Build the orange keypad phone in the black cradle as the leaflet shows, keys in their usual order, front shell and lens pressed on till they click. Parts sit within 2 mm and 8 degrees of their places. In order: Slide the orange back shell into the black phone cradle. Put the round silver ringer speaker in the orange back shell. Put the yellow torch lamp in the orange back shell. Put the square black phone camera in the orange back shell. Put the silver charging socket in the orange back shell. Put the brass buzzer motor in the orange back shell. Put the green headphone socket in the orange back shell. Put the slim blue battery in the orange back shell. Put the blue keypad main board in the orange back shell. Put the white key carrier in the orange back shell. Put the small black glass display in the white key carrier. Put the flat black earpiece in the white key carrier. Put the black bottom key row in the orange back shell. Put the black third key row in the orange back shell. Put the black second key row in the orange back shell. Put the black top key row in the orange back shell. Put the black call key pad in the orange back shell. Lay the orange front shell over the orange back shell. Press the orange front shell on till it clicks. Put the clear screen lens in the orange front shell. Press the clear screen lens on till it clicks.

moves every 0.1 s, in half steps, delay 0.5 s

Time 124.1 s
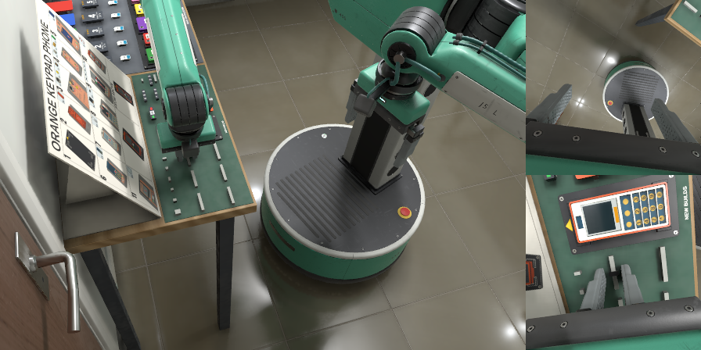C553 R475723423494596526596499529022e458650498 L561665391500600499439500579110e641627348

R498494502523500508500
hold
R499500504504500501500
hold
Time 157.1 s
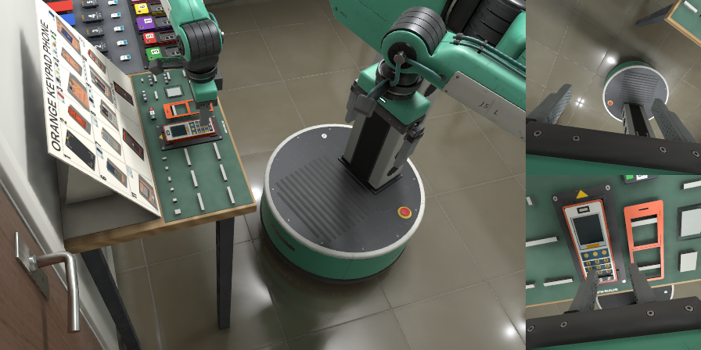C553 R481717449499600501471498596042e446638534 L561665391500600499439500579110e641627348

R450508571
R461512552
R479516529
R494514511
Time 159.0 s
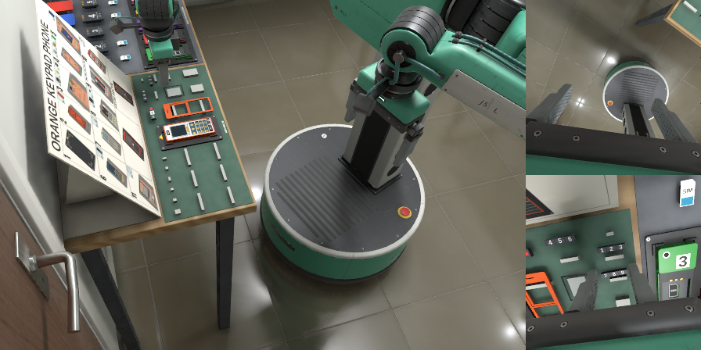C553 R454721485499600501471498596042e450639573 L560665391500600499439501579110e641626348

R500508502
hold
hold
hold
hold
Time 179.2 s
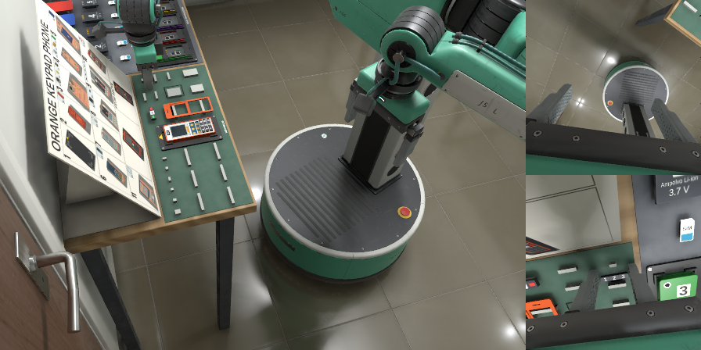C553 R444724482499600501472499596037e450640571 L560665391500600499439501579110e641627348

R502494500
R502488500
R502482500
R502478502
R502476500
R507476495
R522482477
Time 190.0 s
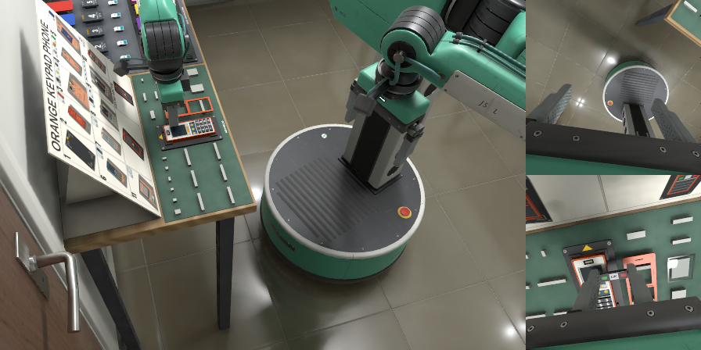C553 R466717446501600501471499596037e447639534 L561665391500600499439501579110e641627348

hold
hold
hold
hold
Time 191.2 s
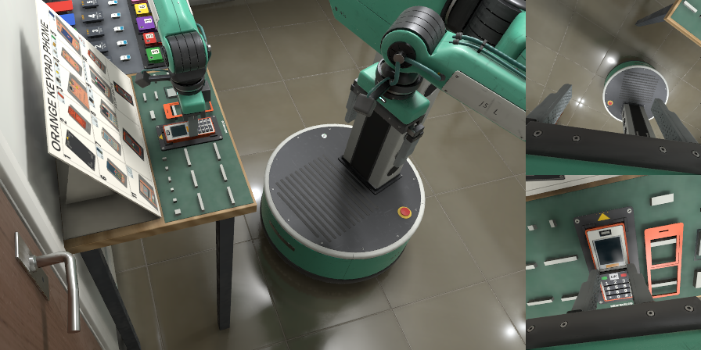C553 R475719442501600501471499596037e447640528 L561665391500600499439500579110e641627348

hold
R502502502
R502504502
hold
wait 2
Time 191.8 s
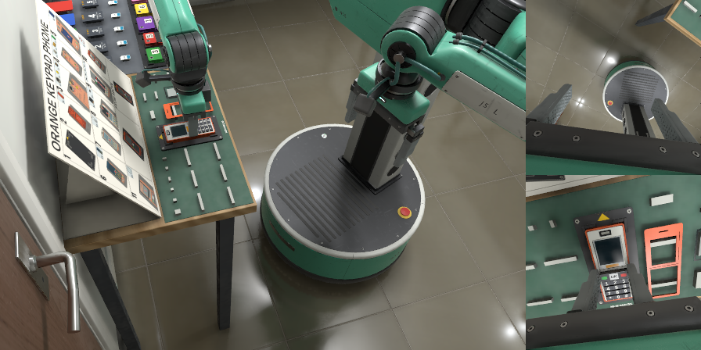C553 R475719442500600501471499596037e447640528 L561665391500600499439500579110e641627348

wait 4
R502498502500500500505
hold
R500498502
hold
hold
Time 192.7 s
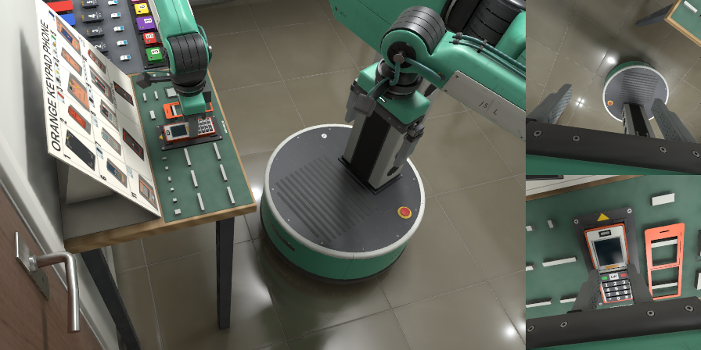C553 R475720442500600501471499596037e447641528 L561665391500600499439500579110e641627348

hold
R501490504
R501482508500500500515e497488504
R494482525e496486524
R488490547e495492542
R483498564e492498562
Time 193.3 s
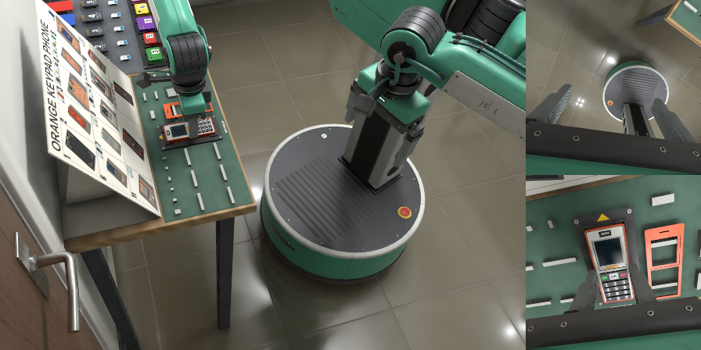C553 R475720442500600501471499596042e447641527 L561665391500600499439500579110e641627348

R482504572e497500568
R486514561
R492524539
R497522518
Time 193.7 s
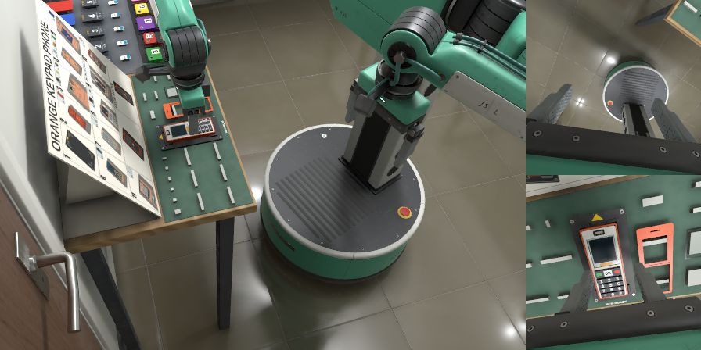C553 R474717445500600501471499596057e447639530 L561665391500600499439500579110e641627348

R499516506
R500506502
R502502502
hold
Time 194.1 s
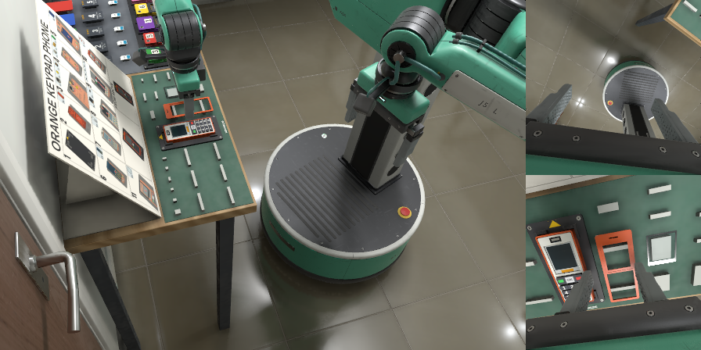C553 R471719458500600501471499596057e446638543 L561665391500600499439501579110e641627348

hold
hold
hold
hold
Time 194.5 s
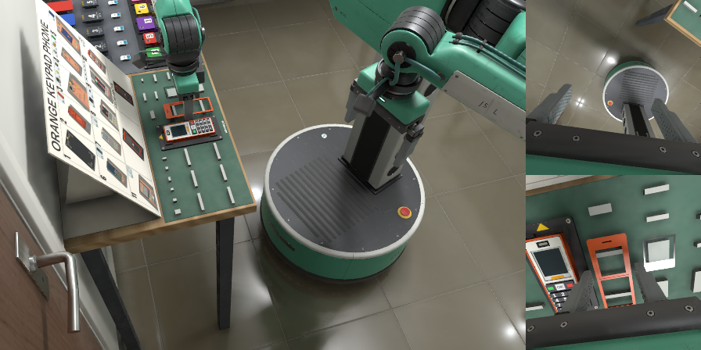C553 R470722459500600501471499596057e446640545 L560665391500600499439500579110e641627348

hold
hold
hold
R500498502500500500488
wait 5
R502488502
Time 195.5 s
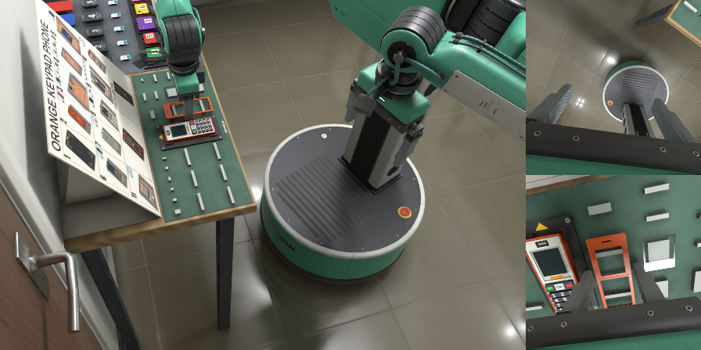C553 R470723459500600501471499596047e446640545 L560665391500600499439501579110e641627348

R502480498
R503474482
R506474462
R507482442
R509492431
R510500437
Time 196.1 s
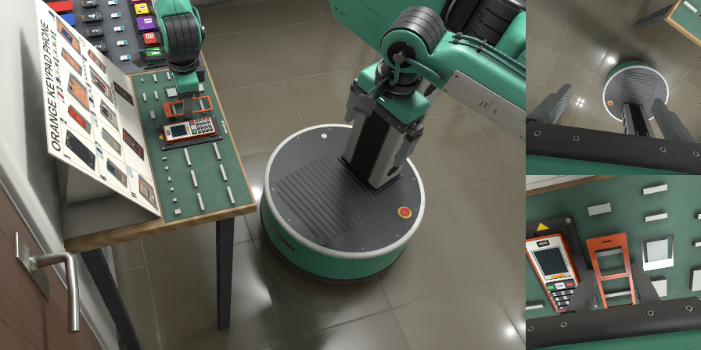C553 R470721460500600501471499596048e446640545 L560665391500600499439501579110e641627348

R508504453
R504508474e503502468
R501510494
R500506502
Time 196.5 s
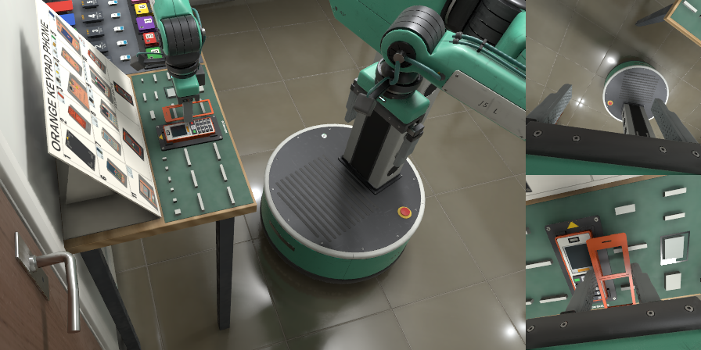C553 R472717450500600501471499596048e446638538 L560665391500600499439501579110e641627348

hold
hold
hold
hold
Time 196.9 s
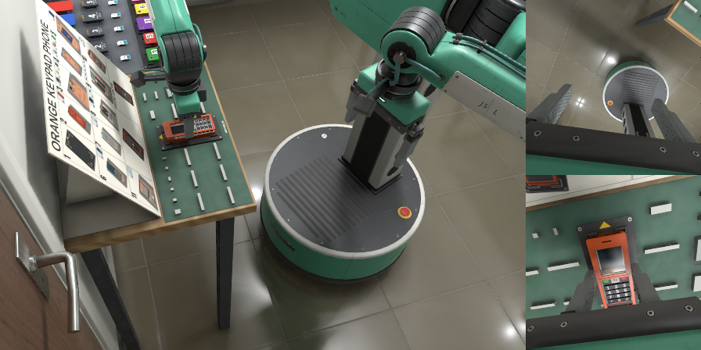C553 R473719441500600502471498596048e447639527 L561665391500600499439500579110e641627348

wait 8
R500500500
hold
R502502502
hold
hold
hold
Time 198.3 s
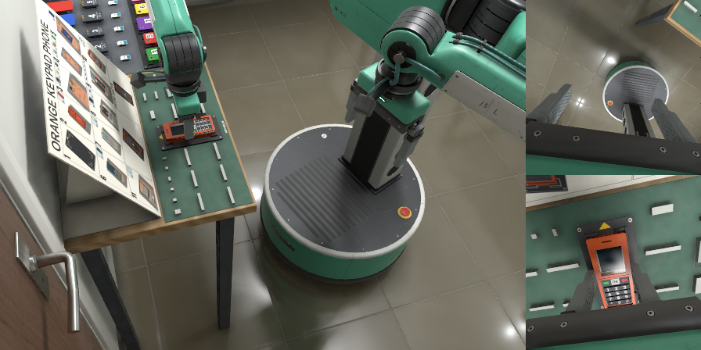C553 R473719441500600501471499596048e447639527 L561665391500600499439500579110e641627348

hold
hold
hold
hold
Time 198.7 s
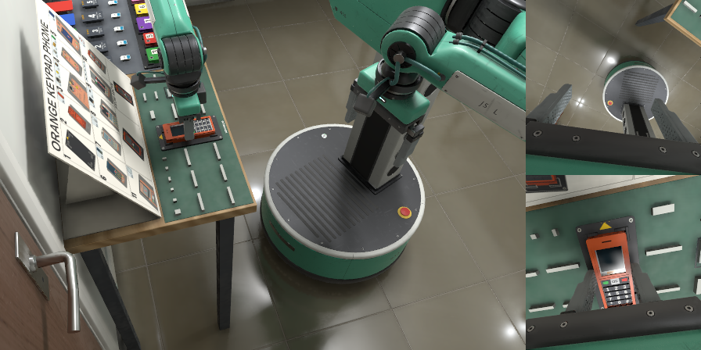C553 R473720441500600501471499596048e447640527 L561665391500600499439500579110e641627348

R502498502500500500505
hold
hold
hold
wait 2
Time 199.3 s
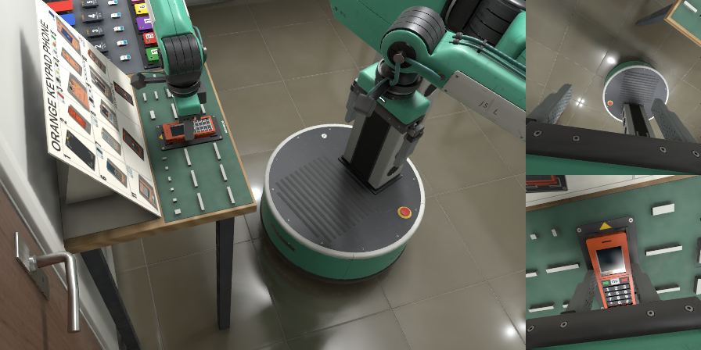C553 R473720441500600501471499596050e447640527 L561665391500600499439500579110e641627348

R500494502
R500488502
hold
R498496502500500500484
R496500501
R496500499
hold
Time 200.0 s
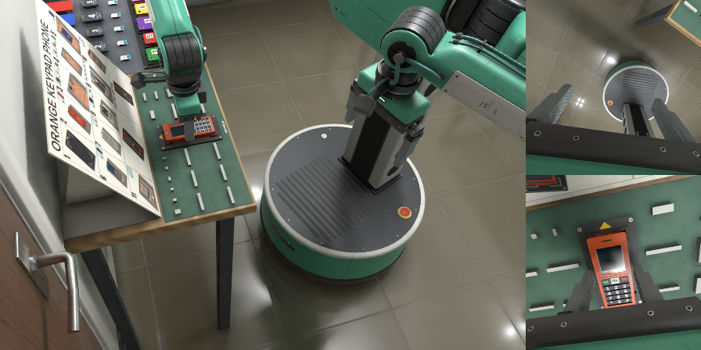C553 R473719441500600501471499596053e447640527 L561665391500600499439500579110e641627348

R500498502
R500498502
hold
R500500502
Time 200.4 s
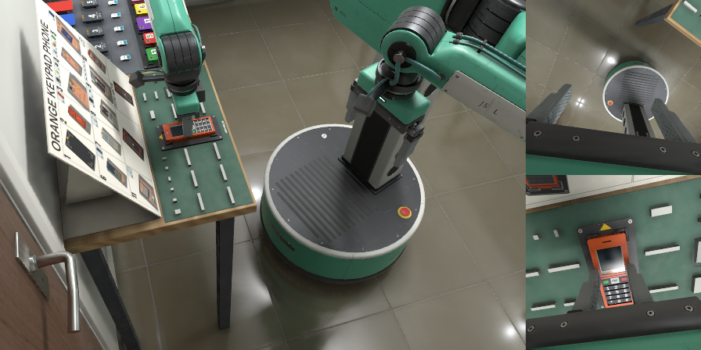C553 R472719441500600502471499596037e447639527 L561665391500600499439500579110e641627348

R500506502
R502512502
R502516502
R502522502
R501528504
R501532504
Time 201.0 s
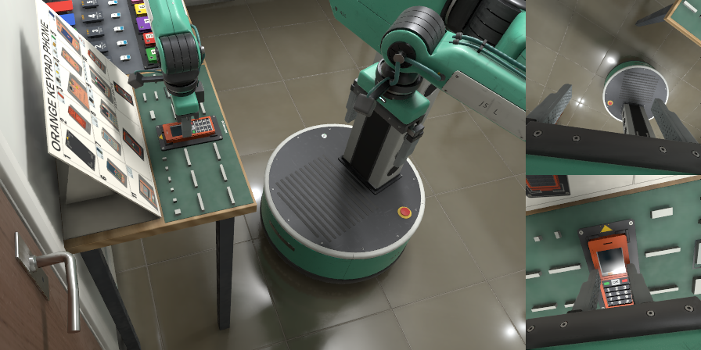C553 R472719441500600502471499596037e447639527 L561665391500600499439500579110e641627348

R501534504
hold
hold
hold
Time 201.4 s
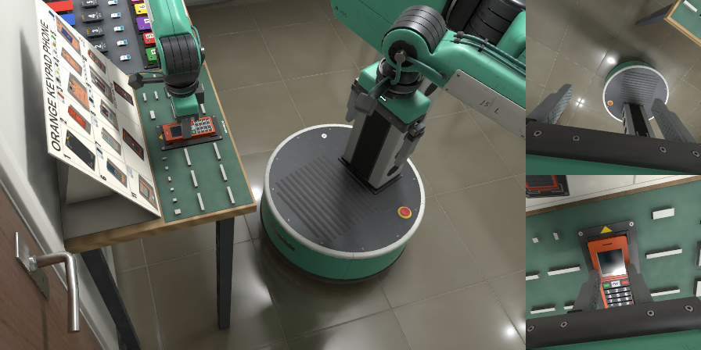C553 R472720441500600501471499596037e447640527 L561664391500600499439500579110e641627348

hold
R502514502
R501498504500500500500
R501488508
R499482516
R492482535
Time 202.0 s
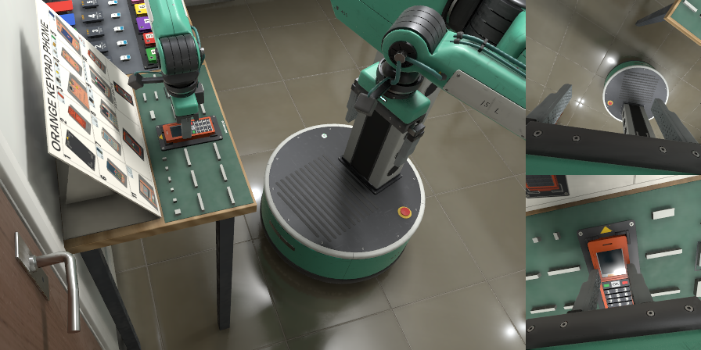C553 R472720441500600501471499596037e447640527 L561665391500600499439500579110e640627348

R484490558500500500512
R477496577
R473500589e496494586
R473502591e502492589
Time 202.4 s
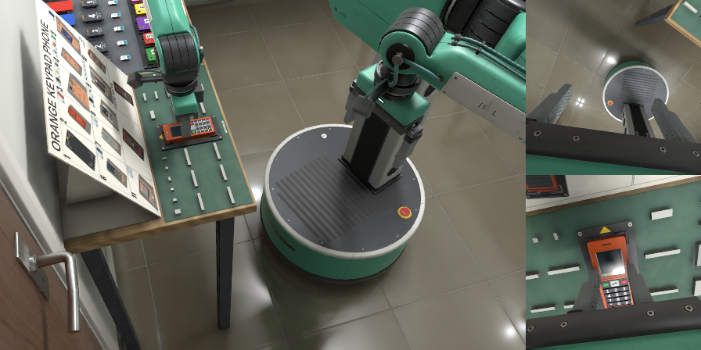C553 R472719441501600501471499596037e447640528 L560665391500600500439500579110e641627348

R475506589
R480516572
R486522550
R494524527
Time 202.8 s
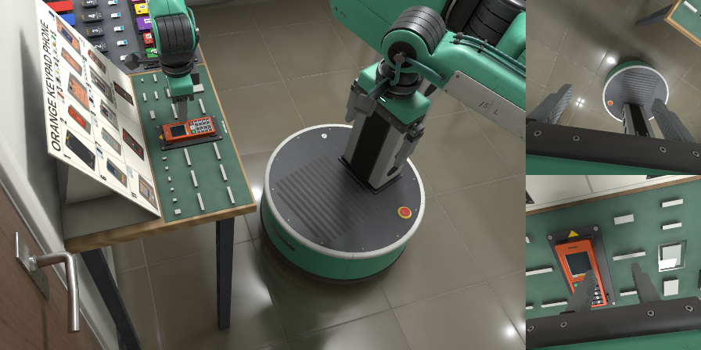C553 R468717454500600501471499596049e446638540 L561665391500600499439500579110e641627348

R498518510
hold
R502502500
hold
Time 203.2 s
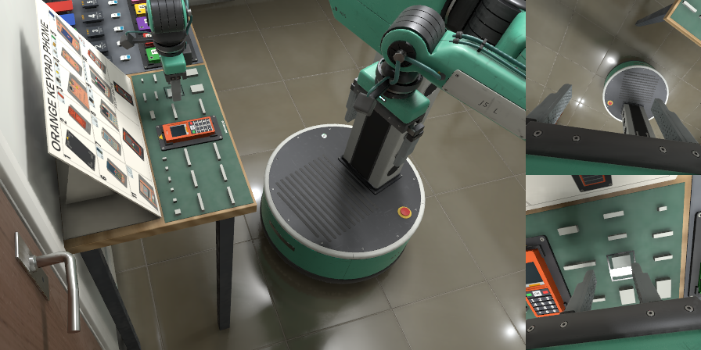C553 R462719471500600501471499596049e447638558 L561664391500600499439501579110e641627348

hold
hold
hold
hold
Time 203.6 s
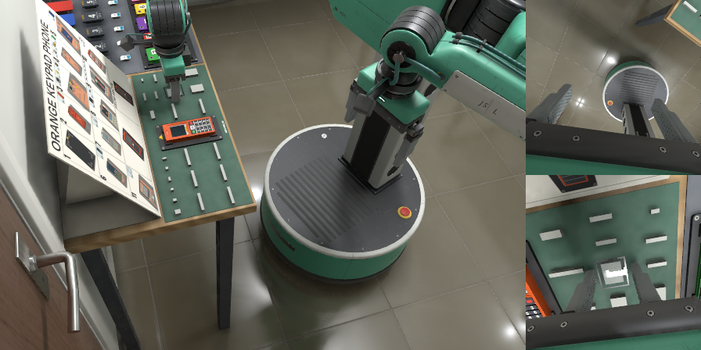C553 R462723473500600501471499596049e447640561 L560665391500600499439501579110e641627348

hold
hold
hold
R502498500500500500489
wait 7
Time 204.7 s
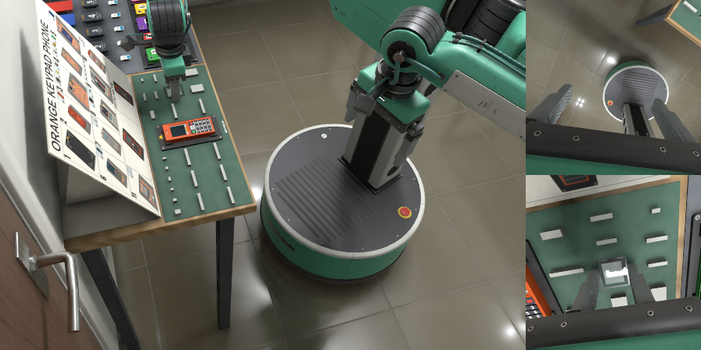C553 R462723473500600501471499596039e447640561 L560665391500600499439501579110e641627348

hold
R502488500
R503476496
R506472475
R510476449
R516484426e491494419
R518492414e497498406
R519498410500500500500e500500403
R518500414
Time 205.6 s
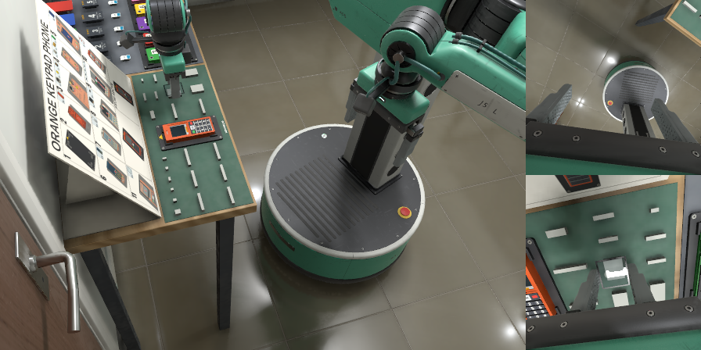C553 R462720472500600501471499596039e447639561 L560664391500600499439501579110e641627348

R516498424
R514502441
R509506467
R504510490
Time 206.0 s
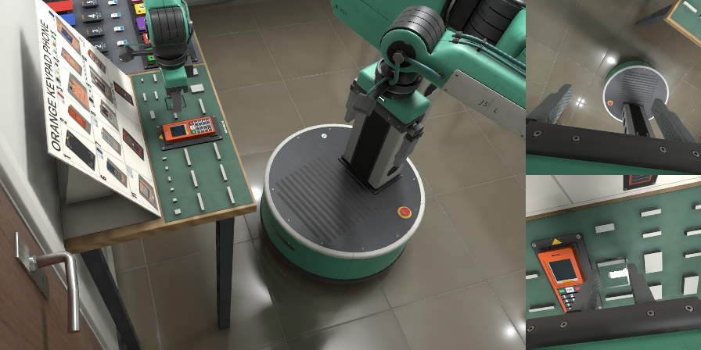C553 R465717455501600501471499596039e446637546 L560665391500600499439501579110e641626348

hold
R500502502
hold
R502498502500500498500
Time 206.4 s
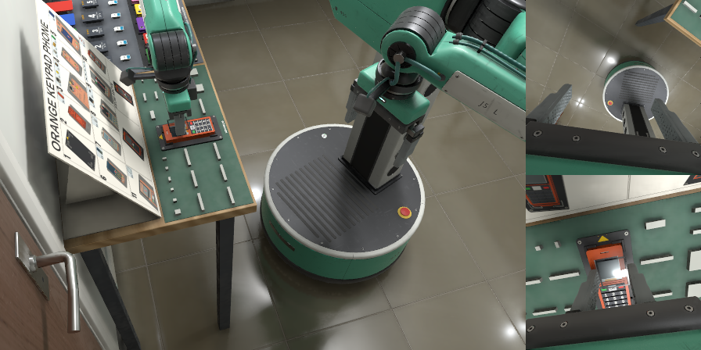C553 R469718440501600502471498596039e447639529 L560665391500600499439500579110e641627348

hold
hold
hold
hold
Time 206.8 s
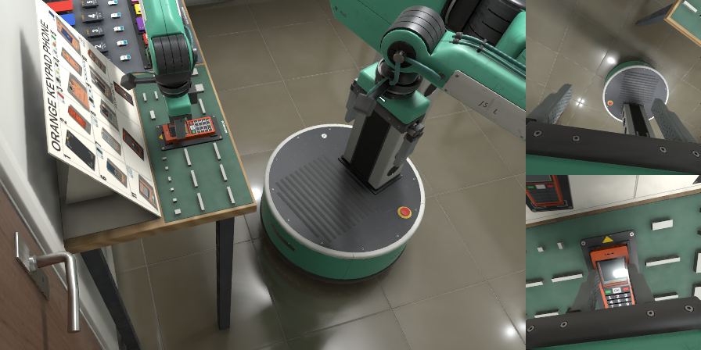C553 R469719440501600501471499596039e447640527 L561665391500600499439501579110e641627348

hold
hold
hold
hold
R500500502500500500505
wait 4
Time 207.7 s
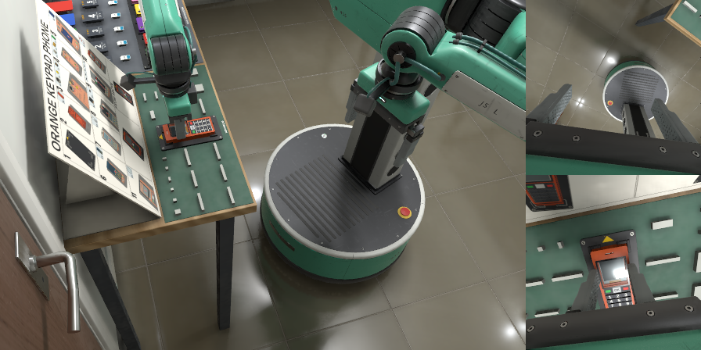C553 R469719440502600502471499596039e447640527 L561665391500600499439500579110e641627348

hold
R502494502
R502492502
R500494500
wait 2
R500500502500500500471
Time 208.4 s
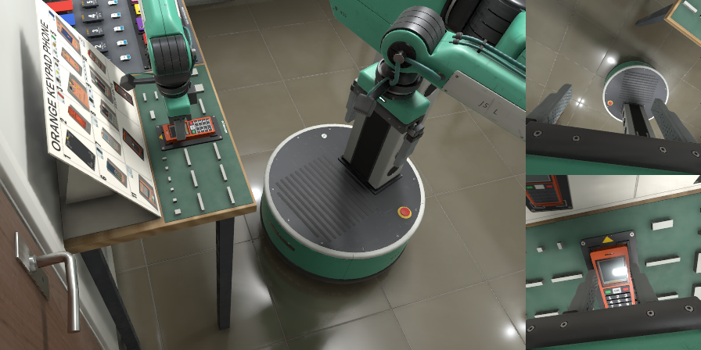C553 R469719440502600502471499596044e447640527 L561665391500600499439500579110e641627348

hold
hold
hold
hold
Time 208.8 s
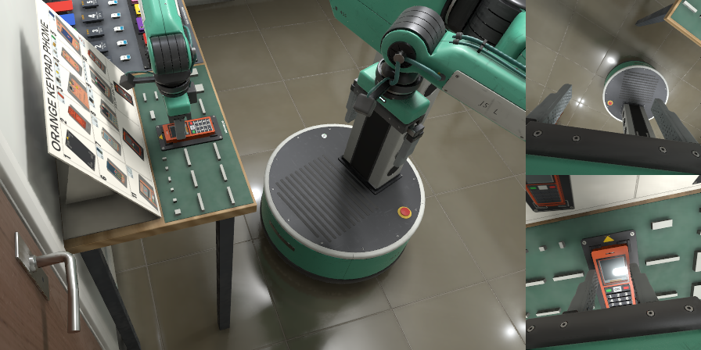C553 R469718440502600502471499596044e447640527 L561665391500600499439500579110e641627348

hold
R502504502
R502512502
R500514502
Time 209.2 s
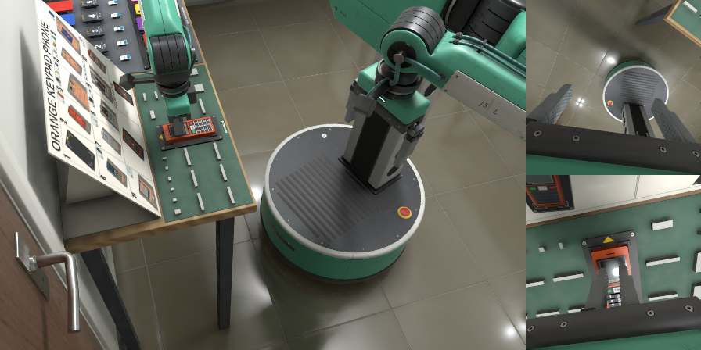C553 R468719440502600502471499596015e447640527 L561665391500600499439500579110e641627348

R500518502
R500524502
R500528502
R500528502
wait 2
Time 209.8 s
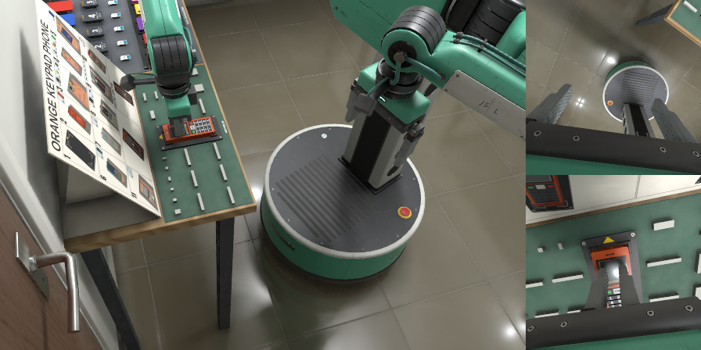C553 R469720440502600502471499596015e448640527 L561664391500600499439500579110e641627348

hold
hold
R500512502
R500496502500500500500
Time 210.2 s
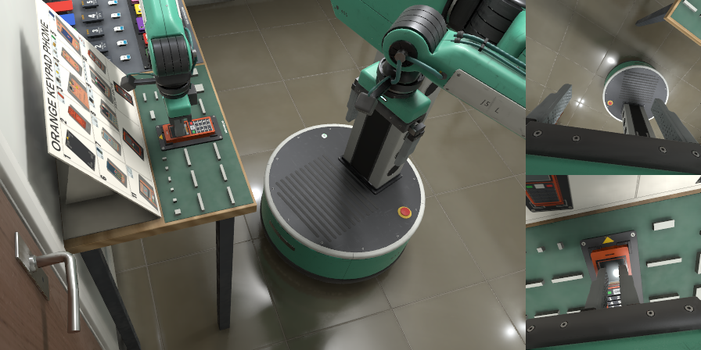C553 R469720440501600501471499596015e448641527 L561665391500600499439500579110e641627348

R500486502
R500472502
R504454503
R504440503500500500540e499468506
R506426503500500500540e502456502
R510416504500500500540e501458508
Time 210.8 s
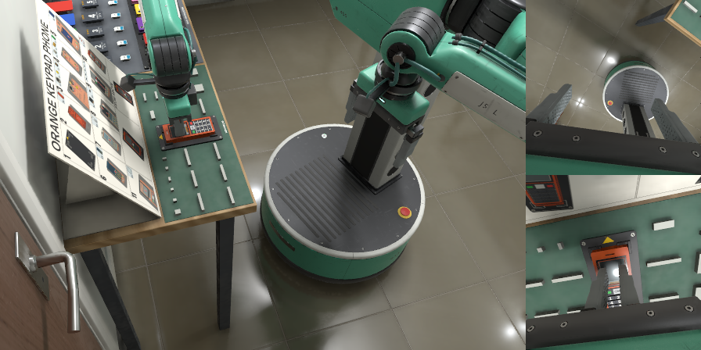C553 R468719439502600502471499596015e448641527 L560665391500600500439500579110e641627348

R521418507500500500522e503462507
R533426511
R542454517
R546480516
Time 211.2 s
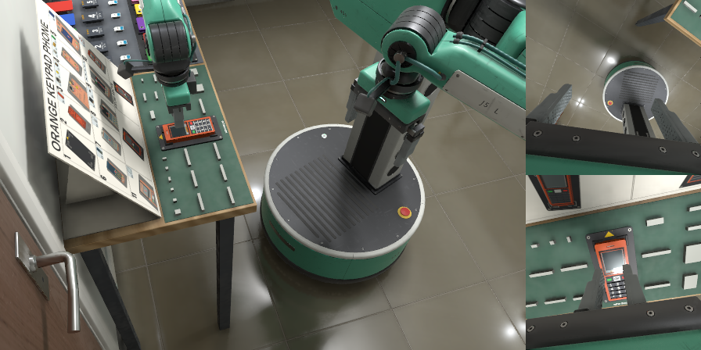C553 R469709440502600502471499596037e447636528 L561664391500600499439500579110e641626348

R536498514
R521500507
R510500504
hold
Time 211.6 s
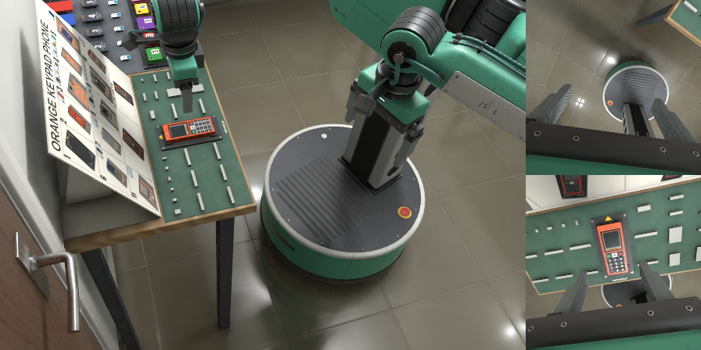C553 R474693441501600501471499596070e448627530 L561665391500600499439500579110e641627348

hold
hold
hold
hold
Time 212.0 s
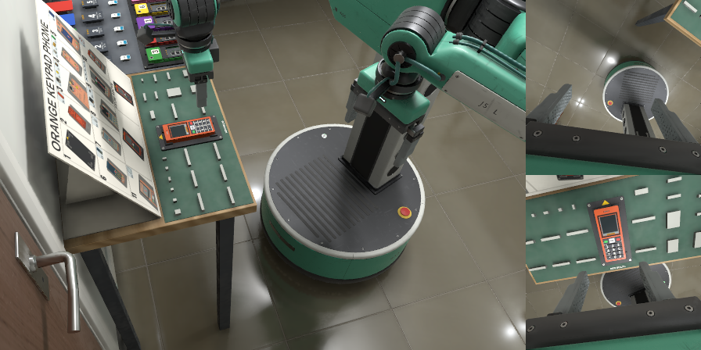C553 R480692443501600502471499596070e448625530 L560665391500600499439500579110e641627348

hold
hold
hold
hold
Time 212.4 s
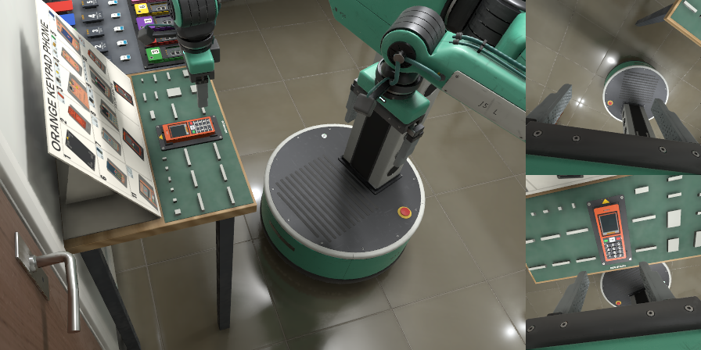C553 R480692443501600502471499596070e448626530 L561665391500600499439500579110e641627348

hold
hold
hold
hold
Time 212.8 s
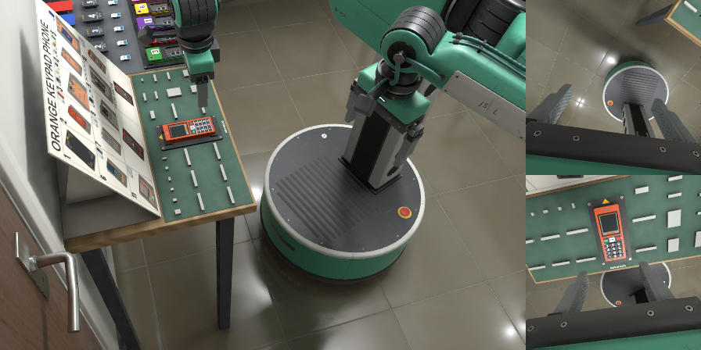C553 R480692443501600502471499596070e448626530 L561665391500600499439500579110e641627348

done
